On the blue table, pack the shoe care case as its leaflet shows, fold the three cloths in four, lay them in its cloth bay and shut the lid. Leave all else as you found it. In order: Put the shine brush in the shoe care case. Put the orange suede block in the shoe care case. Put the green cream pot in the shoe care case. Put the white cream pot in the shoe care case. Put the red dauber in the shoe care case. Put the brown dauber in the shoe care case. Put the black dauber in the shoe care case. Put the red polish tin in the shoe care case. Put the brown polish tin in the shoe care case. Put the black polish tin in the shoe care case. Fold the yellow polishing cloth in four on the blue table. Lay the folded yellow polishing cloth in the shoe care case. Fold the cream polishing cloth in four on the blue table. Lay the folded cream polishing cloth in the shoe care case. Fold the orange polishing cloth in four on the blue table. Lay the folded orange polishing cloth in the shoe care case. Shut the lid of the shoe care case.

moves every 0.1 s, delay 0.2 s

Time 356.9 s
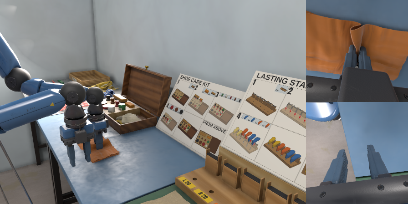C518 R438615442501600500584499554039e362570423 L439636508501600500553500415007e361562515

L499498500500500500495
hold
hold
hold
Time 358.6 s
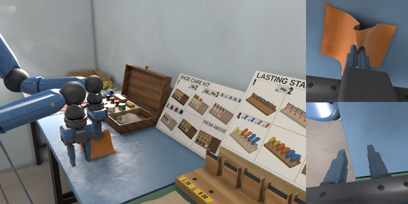C518 R438615442501600500584499554039e362570423 L439624508500600500553500415003e360563515

L500483501500502500500
L501482501500503501500
L501482502500503501500
L502483503500503500500
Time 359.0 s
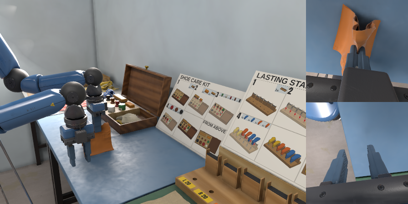C518 R438615442501600500584499554039e362570423 L439616508500600500550500413003e359563515

L502484503500506499500
L502484505501509499500
L503484507502511499500
L504485509502512498500
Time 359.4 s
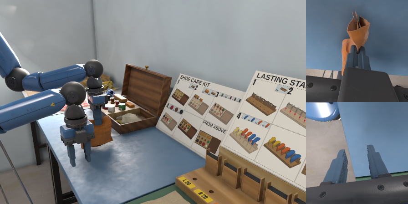C518 R438615442501600500584499554039e362570423 L440608509500600500543500410003e361562515

L505487510501511498500
L505489511501510498500
L505490510501509499500
L504492509502508499500
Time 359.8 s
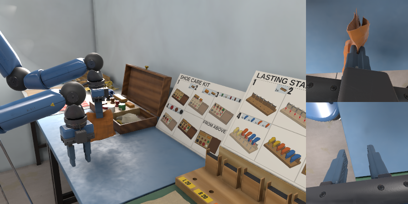C518 R438615442501600500584499554039e362570423 L442602513503600502527501404003e362562516

L504494507501506499500
L503496506501505499500
hold
L500499501
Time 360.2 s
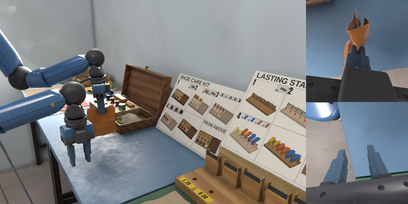C518 R438615442501600500584499554039e362570423 L444599517505600503517502401003e363561517

hold
hold
hold
hold
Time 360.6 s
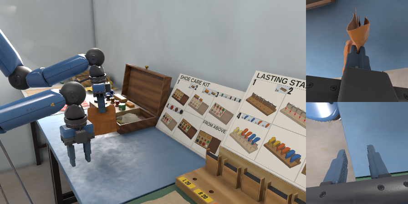C518 R438615442501600500584499554039e362570423 L444599518506600504515503401003e363561517

hold
hold
hold
hold
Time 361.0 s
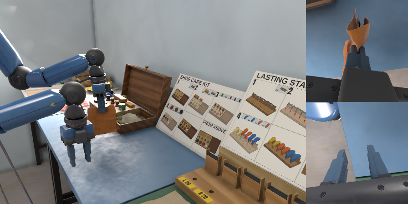C518 R438615442501600500584499554039e362570423 L444599518506600504515503401003e363561517

hold
hold
hold
hold
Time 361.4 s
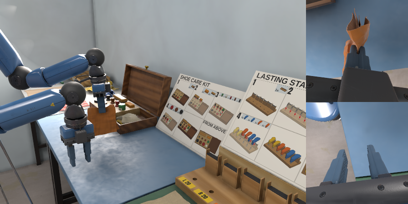C518 R438615442501600500584499554039e362570423 L444599518506600504515503401003e363561517

hold
hold
hold
hold
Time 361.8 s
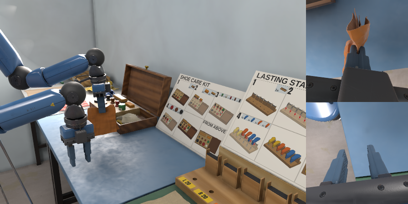C518 R438615442501600500584499554039e362570423 L444599518506600504515503401003e363561517

hold
L500499501500501500500
L501497505501504499500
L501495509502507498500
L502494514504510498500
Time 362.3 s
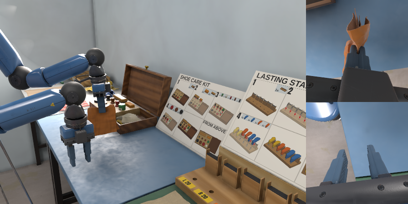C518 R438615442501600500584499554039e362570423 L444598518506600504514503401003e364561517

L503493517505513497500
L504493518505514497500
L504493518505513497500
L505493519505513497500
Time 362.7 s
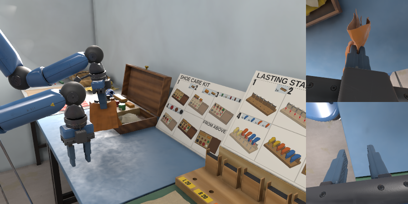C518 R438615442501600500584499554039e362570423 L445596524511599509497509400003e363561518

L505494519505513497500
L506495519505514497500
L506496520505514497500
L506497521506513497500
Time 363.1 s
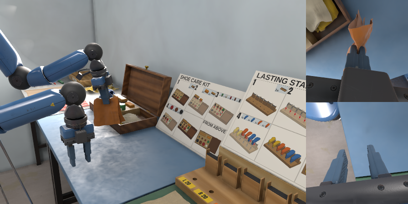C518 R438615442501600500584499554039e362570423 L447593533517598513478517404003e362562520

L506498521507512497500
L506498522507512497500
L506498523507513498500
L506498523507513498500
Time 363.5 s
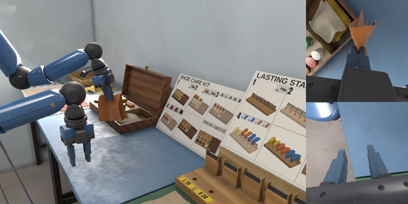C518 R438615442501600500584499554039e362570423 L450592542525595518460526412003e361562523

L507498523508512498500
L509498524508512498500
L511498523507513498500
L512498523507513497500
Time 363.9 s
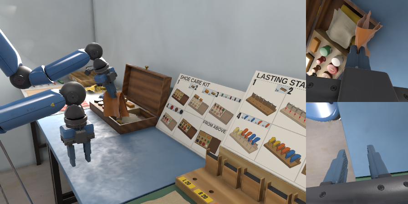C518 R438615442501600500584499554039e362570423 L453591552531592523446537425003e360562525

L514498522508512497500
L518499523507510497500
L521501524506508497500
L523503524506506498500
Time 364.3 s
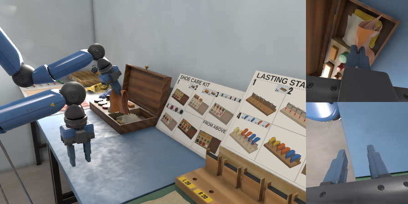C518 R438615442501600500584499554039e362570423 L459591562539588526434546441003e361561528

L524504523506505498500
L525506522506505497500
L524509519505505497500
L519511515504504498500
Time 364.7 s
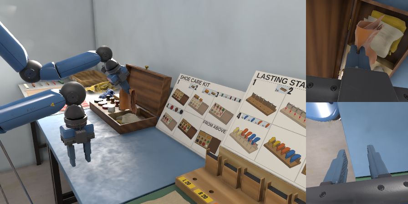C518 R438615442501600500584499554039e362570423 L470593573544585530431553451003e368557532

L514513510
L509514506501501499500
L506512503
L503507501
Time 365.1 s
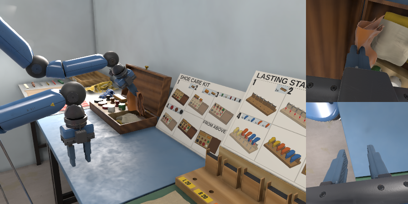C518 R438615442501600500584499554039e362570423 L478598579548582531430557457003e373553535

hold
hold
hold
hold
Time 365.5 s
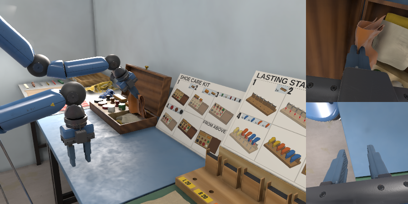C518 R438615442501600500584499554039e362570423 L479601580548582531430557458003e375552536

hold
hold
hold
hold
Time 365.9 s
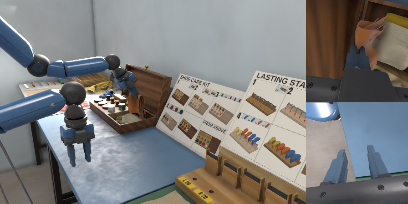C518 R438615442501600500584499554039e362570423 L479601580548582531430557458003e375552536

hold
hold
L499500500
L497502498
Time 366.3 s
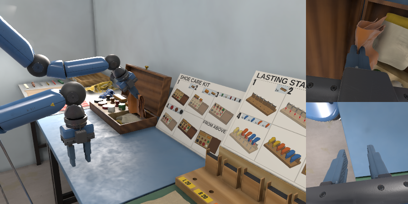C518 R438615442501600500584499554039e362570423 L479601580548582531430557458003e375552536

L494505496
L491507494
L490508493
L489509493501500499500
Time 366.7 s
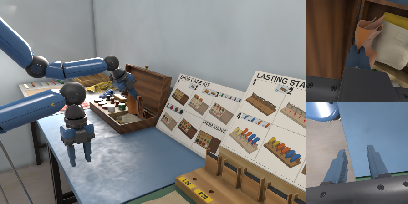C518 R438615442501600500584499554039e362570423 L477602579548582531430557458003e373553535

L489509493501500498500
L488509493501500498500
L489509493
L489509493501500498500
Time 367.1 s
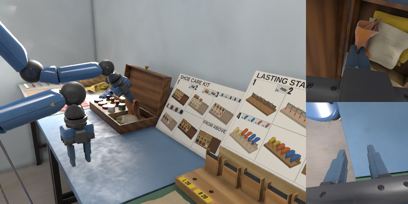C518 R438615442501600500584499554039e362570423 L472606575549581532431559458003e368557533

L490509493502500497500
L490511494502500497500
L490511494502500497500
L491511494502500497500
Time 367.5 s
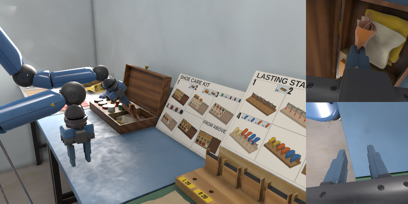C518 R438615442501600500584499554039e362570423 L467611572552578534433562459003e361561530

L491511494502500497500
L491511495502500497500
L492511495502500497500
L493510496502500497500
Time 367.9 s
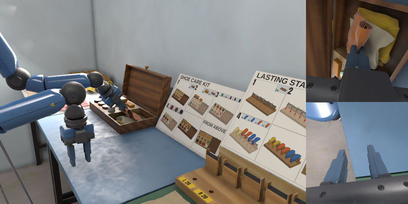C518 R438615442501600500584499554039e362570423 L463616570555575536436566461003e355564528

L495508496502501497500
L496507497
L497505498501500499500
L498503499
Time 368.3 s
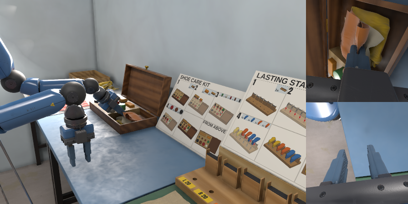C518 R438615442501600500584499554039e362570423 L461620568559572538439570463003e350566526

hold
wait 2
L500500500500500499515
hold
hold
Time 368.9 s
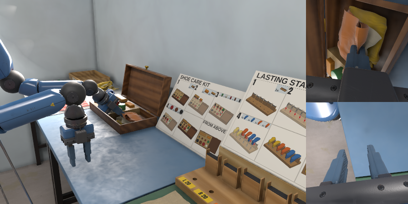C518 R438615442501600500584499554039e362570423 L460621568559571538439570464003e349567525

L500499500
hold
hold
hold
hold
